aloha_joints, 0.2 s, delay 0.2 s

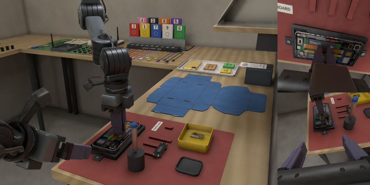R joints -11 40 -13 86 -72 7 168, 272 -215 103, 0 82 -57, 100 0 -1, 90. L joints -7 5 -47 89 10 -81 37, 271 6 34, 0 0 -100, 0 -100 0, 11. Torso joints 708. Base. Camera 641 -583 426, -42 83 -37, 89 45 -2
[-0.116, 0.089, -0.814, 1.562, 0.168, -1.417, 0.651, 0.12, -0.185, 0.696, -0.220, 1.497, -1.256, 0.114, 2.933, 0.95, 0.708, 0.000, 0.000, 0.000]

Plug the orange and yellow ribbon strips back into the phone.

[-0.120, 0.087, -0.814, 1.536, 0.168, -1.391, 0.652, 0.00, -0.189, 0.698, -0.217, 1.502, -1.257, 0.114, 2.935, 0.95, 0.707, 0.000, 0.000, 0.000]
